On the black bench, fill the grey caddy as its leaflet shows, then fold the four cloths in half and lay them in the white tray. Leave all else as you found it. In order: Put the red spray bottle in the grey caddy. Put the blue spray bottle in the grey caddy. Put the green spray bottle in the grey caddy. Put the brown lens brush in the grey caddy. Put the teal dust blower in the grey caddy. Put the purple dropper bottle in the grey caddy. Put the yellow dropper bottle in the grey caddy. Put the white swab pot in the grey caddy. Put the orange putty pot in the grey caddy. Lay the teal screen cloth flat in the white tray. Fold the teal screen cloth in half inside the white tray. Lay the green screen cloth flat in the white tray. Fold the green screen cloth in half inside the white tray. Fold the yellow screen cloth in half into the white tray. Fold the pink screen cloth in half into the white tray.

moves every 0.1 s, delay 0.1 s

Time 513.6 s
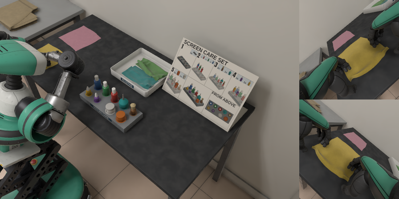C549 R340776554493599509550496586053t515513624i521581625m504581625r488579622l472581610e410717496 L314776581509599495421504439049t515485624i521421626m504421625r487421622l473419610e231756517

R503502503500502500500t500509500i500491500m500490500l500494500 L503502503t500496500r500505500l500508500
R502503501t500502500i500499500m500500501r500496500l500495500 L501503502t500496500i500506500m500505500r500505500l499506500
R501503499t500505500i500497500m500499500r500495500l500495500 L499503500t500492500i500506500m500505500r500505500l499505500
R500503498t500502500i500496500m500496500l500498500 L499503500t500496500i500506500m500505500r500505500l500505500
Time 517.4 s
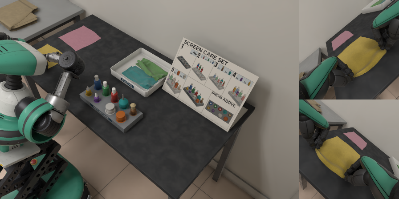C549 R340778553493599510550495586000t515540626i521551626m504549627r488547622l472549609e410718496 L314778581509599495420504440000t516459625i522448626m504451626r487454622l472451609e231756515

R500499499 L500499500t500486495m500503498
R500498500i499492497 L501497500
R500496501 L501496501e502503505
R501495501 L501495501
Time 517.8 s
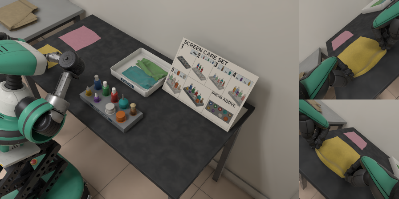C549 R340778553493599509550495586000t514540625i521550626m503549626r488547622l472549609e410717496 L314778581509599495420504440000t515459625i522449626m504451625r487454622l472451609e231756515

R501494501 L501494501
R501494500 L501494500
R501493500 L501494500
R501494501 L501494501
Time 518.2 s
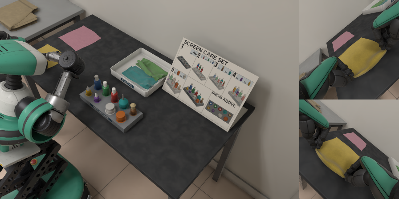C549 R341776554493599509550495586000t514540625i521550626m503549626r488547622l472549609e411717495 L314776582509599495420504440000t515459625i522449626m504451625r487454622l472451609e231756517

R501495501 L501494501
R501496501 L500496500
L500498500
hold
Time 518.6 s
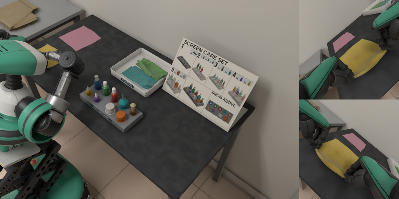C549 R341774554494599509550495586000t514540625i521550626m503549626r488547622l472549609e411716495 L314774582509599495420504440000t515459625i522449626m504451625r487454622l472451609e231756518

hold
hold
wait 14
R501497500499500501500 L501497500
R501494501t502516495i499491497 L502494501499500500500t501486495i498510496
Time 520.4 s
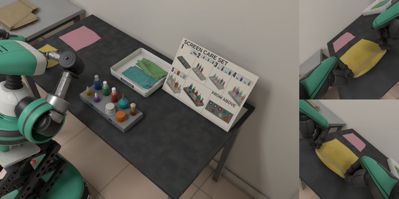C549 R341773554493599509550495586000t514540625i521550626m503549626r488547622l472549609e411716495 L315773582509599495420504440000t515459625i522449626m504451625r487454622l472451609e231756518

R503490503499500501500 L503490502499500501500
R503488504 L503488503
R504487504499500501500e500494497 L504487503499500501500t501486495
R503487503498500501500 L504486503499500501500
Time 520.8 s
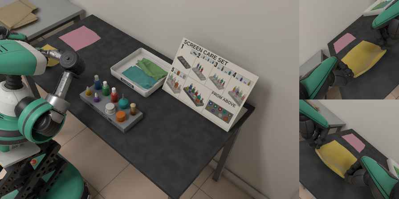C549 R342769555492599508550497587000t514541626i521549625m503549626r488547622l472549609e412716494 L316769583508599494420503440000t515458625i522449626m504451626r487454622l472451609e232754522

R504487504 L504487504499500501500
R505486505499500500500e501491495 L505487504499500501500
R507484506e500484491 L506484505
R508481506e500486492 L508481506
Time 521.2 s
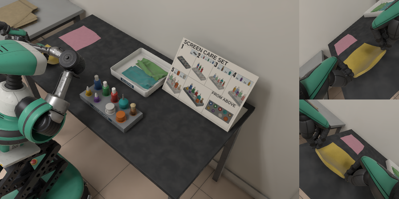C549 R344764557491599506550499587000t514541626i521549625m503549626r488547622l472549609e412713493 L317765585507599492420501440000t515458625i522449626m504451626r487454622l472451609e234752528

R510480508e503492494 L510480508501500500500
R511478509e502493495 L512479509
R512478509501500499500e501489492 L511479508
R512479508e500486490 L511479508501500499500
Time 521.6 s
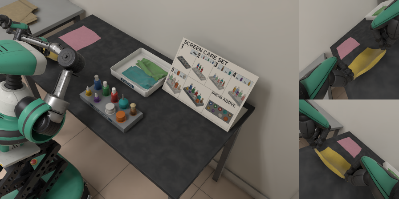C549 R348755561492599506550499587000t514541626i521549625m503549626r488547622l472549609e413708490 L322755588507599493420501440000t515458625i522449626m504451626r487454622l472451609e237749536

R511479508e500488491 L512478509
R512479508501500500500 L512479509501500499500
R513480508 L513480508501500499500
R515480508501500499500 L515481508
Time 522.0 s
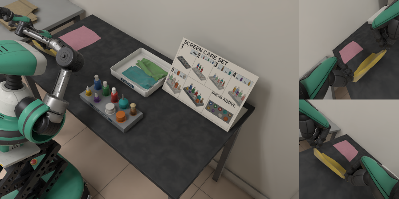C549 R353747564492599507550498587000t514541626i521549625m503549626r488547622l472549609e413704487 L326747592508599494420503440000t515458625i522449626m504451626r487454622l472451609e242745544

R516480508 L517481508501500499500
R518481508502500499500 L518481508502500499500
R520482507502500498500 L519481507502500498500
R522482507502500498500 L521482507502500498500
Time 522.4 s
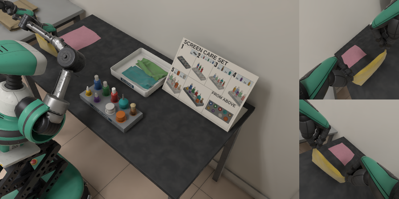C549 R361738569494599509550495587000t514541626i521549625m503549626r488547622l472549609e415703485 L334738596509599495420505441000t515458625i522449626m504451626r487454622l472451609e249741551

R522482507 L522483507
R522483507502500499500 L522483507502500499500
R522483507502500498500 L522483506502500498500
R521483507 L521483506502500498500
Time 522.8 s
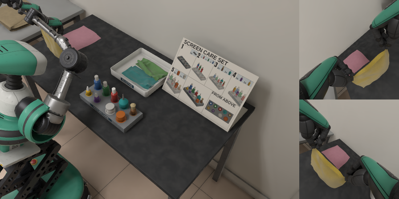C549 R371731572496599511550492586000t514541626i521549625m503549626r488547622l472549609e418702483 L344731599511599498420508441000t515458625i522449626m504451626r487454622l472451609e257737558

R517486505501500499500 L517486505e515489508
R513490503 L512490504501500499500e509491504
R506495502501500499500 L506494502
hold
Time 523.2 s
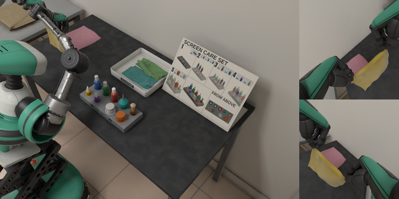C549 R378726574497599513549490586000t514541626i521549625m503549626r488547622l472549609e419702482 L350726601513599499420510441000t515458625i522449626m504451626r487454622l472451609e263732561

R499499500
hold
hold
hold
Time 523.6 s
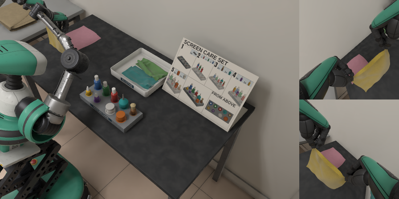C549 R378726575498599513549490586000t514541626i521549625m503549626r488547622l472549609e419702482 L350726602513599499420510441000t515458625i522449626m504451626r487454622l472451609e263732562

hold
hold
hold
hold
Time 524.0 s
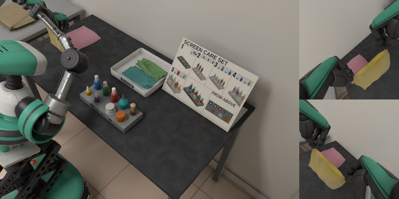C549 R378726575498599513549490586000t514541626i521549625m503549626r488547622l472549609e419702482 L350726602513599499420510441000t515458625i522449626m504451626r487454622l472451609e263732562

hold
hold
hold
hold
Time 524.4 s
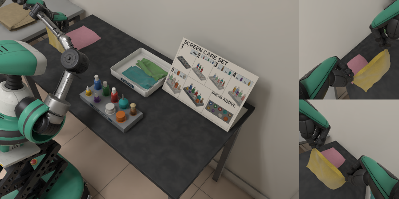C549 R378726575498599513549490586000t514541626i521549625m503549626r488547622l472549609e419702482 L350726601513599499420510441000t515458625i522449626m504451626r487454622l472451609e263732562

hold
hold
hold
hold
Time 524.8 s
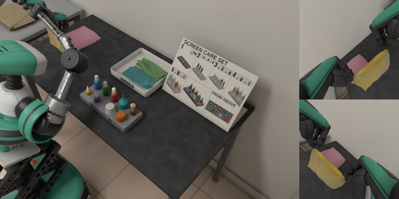C549 R378726575498599513549490586000t514541626i521549625m503549626r488547622l472549609e419702482 L350726601513599499420510441000t515458625i522449626m504451626r487454622l472451609e263732562

hold
hold
hold
hold
R507499498 L508499499
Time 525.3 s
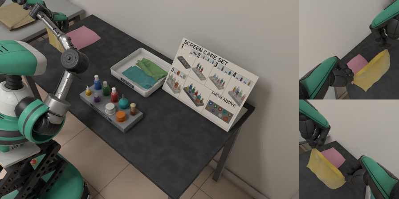C549 R378726575498599513549490586000t514541626i521549625m503549626r488547622l472549609e419702482 L350726601513599499420510441000t515458625i522449626m504451626r487454622l472451609e263732562

R516498497 L516498498501500499500
R526497496501500500500 L525497496
R532497495501500499500 L532496495501500499500
R535497494501500499500 L535496495502500499500
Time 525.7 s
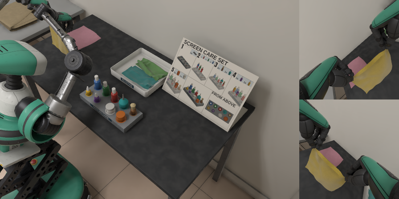C549 R385725574498599514549489586000t514541626i521549625m503549626r488547622l472549609e423703480 L358725600514599500420511441000t515458625i522449626m504451626r487454622l472451609e267731563

R535497494501500499500 L535497495
R535496494501500499500e518502485 L534497495501500499500
R535496494501500499500 L535496495501500498500
R535496494501500499500 L534496494502499498500
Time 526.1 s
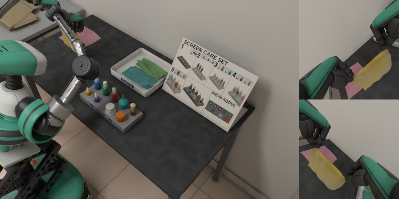C549 R401724571500599516549486586000t514541626i521549625m503549626r488547622l472549609e432704474 L373724599515599502420513441000t515458625i522449626m504451626r487454622l472451609e277727567

R535497493501500499500 L534497493
R534497492501500499500 L534497493501500499500e524490503
R533497490501500499500 L534497491501500498500e524490502
R533497489501500499500 L532496489502500498500e523491501
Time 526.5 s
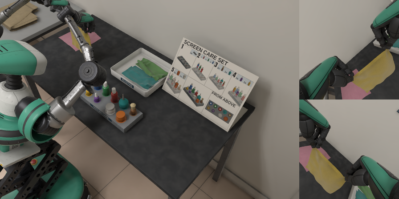C549 R415722569501598517549484586000t514541626i521549625m503549626r488547622l472549609e439707467 L388723596516599503420515441000t515458625i522449626m504451626r487454622l472451609e287724569

R533499488501500499500 L532498488502500498500e523494501
R532498487501500498500 L532498488502500498500e522494500
R531498485502500498500 L531499486e523494499
R530499483 L530499484502500499500e522494498
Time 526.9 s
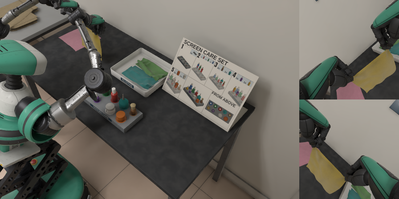C549 R429722564504598519548482586000t514541626i521549625m503549626r488547622l472549609e446709460 L402722591519598506421518442000t515458625i522449626m504451626r487454622l472451609e297720569

R531500482501501499500 L530499483502500498500e522493497
R531499481501500499500 L530499482502500498500e521493496
R530500481501500499500 L529500482e523493495
R530499481502500499500 L530499482502500498500
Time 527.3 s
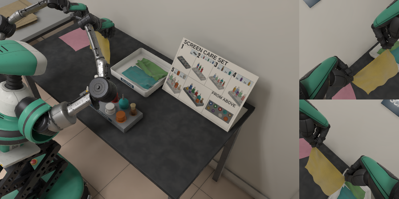C549 R441722557505598521548479585000t514541626i521549625m503549626r488547622l472549609e451713451 L413722585520598508421521442000t515458625i522449626m504451626r487454622l472451609e307717568

R530500480502500498500 L529499482
R530500480e507507478 L529500481502500498500
R530500481501500499500e505505478 L529500481
R530499480501500499500 L529500481502500498500
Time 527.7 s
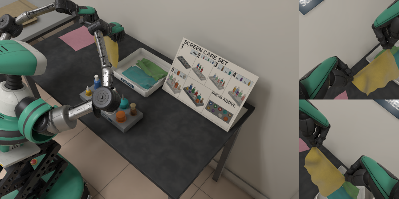C549 R456722549507597524548476584000t514541626i521549625m503549626r488547622l472549609e455717441 L428722576522597510422524443000t515458625i522449626m504450626r487454622l472451609e318715565

R529500480501500498500 L529500481
R527500480 L527500482501500499500
R525501481501500499500 L524500482501500499500e521495488
R522500483 L521500483e518494488
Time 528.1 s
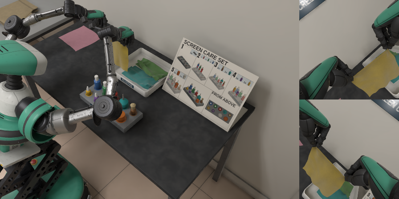C549 R467722541509596525547474584000t514541626i521549625m503549626r488547622l472549609e457721432 L438722569524596512422526443000t515458625i522449626m504450626r487454622l472451609e329713561

R520500484 L519500485
R519501484 L518501486
R519502484 L518502485
R519501484 L518501485
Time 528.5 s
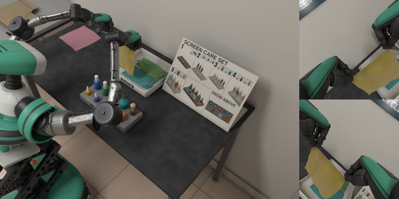C549 R477722534509596526547473584000t514541626i521549625m503549626r488547622l472549609e458724426 L448722561524596512422527443000t514458625i522448626m504450626r487454622l472451609e337712556

R518500483 L518500484
R517500483 L518500484
R518500483 L517500484
R518501483 L517501485
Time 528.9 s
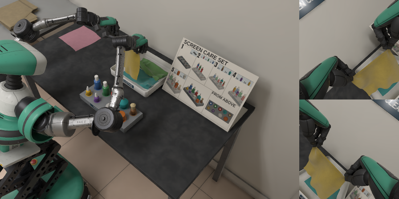C549 R484723527509596526547473584000t514541626i521549625m503549626r488547622l472549609e458726422 L456723555524596512422527444000t514458625i522448626m504450626r487454622l472451609e345712550

R518501484 L517501485
R514500486 L514500487
R510500490 L510500491e508497488
R505500495 L504499495
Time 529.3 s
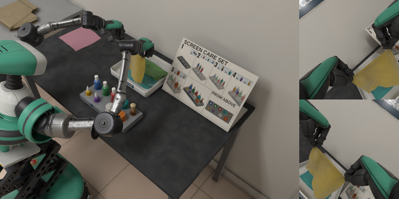C549 R491723521509596526548473584000t514541626i521549625m503549626r488547622l472549609e458728418 L463723549524596512422527444000t514458625i522448626m504450626r487454622l472451609e352712543

L500499499m501505498
hold
hold
hold
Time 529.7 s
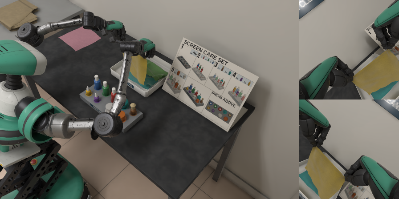C549 R492723520510596526548473584000t514541626i521549625m503549626r488547622l472549609e458729417 L464723548524596512422527443000t514458625i522448626m504450626r487454622l472451609e353711541

R500499499
hold
hold
hold
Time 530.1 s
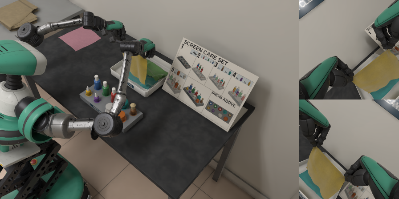C549 R492723520510596526548473584000t514541626i521549625m503549626r488547622l472549609e458729417 L464723548524596512422527443000t514458625i522448626m504450626r487454622l472451609e352711541

hold
hold
hold
hold
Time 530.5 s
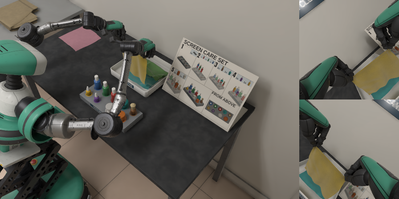C549 R492723520510596526548473584000t514541626i521549625m503549626r488547622l472549609e458729417 L464723548524596512422527443000t514458625i522448626m504450626r487454622l472451609e352711541

hold
hold
hold
hold
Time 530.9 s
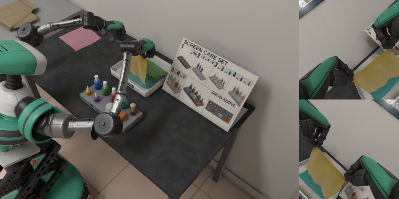C549 R492723520510596526548473584000t514541626i521549625m503549626r488547622l472549609e458729417 L464723548525596512422527443000t514458625i522448626m504450626r487454622l472451609e352711541

hold
hold
hold
hold
